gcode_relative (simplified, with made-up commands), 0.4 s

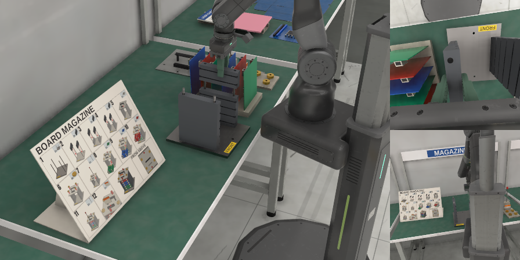R 352 96 1018, 1 -1 -100, -24 97 -1, 23. Base. Camera -678 1440 1906, 54 -63 -55, -76 -65 0

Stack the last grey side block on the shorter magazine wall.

G91 G1 X0.7 Y-0.2 Z-28.4 A0.2 B0.2 C0.0 S0.3
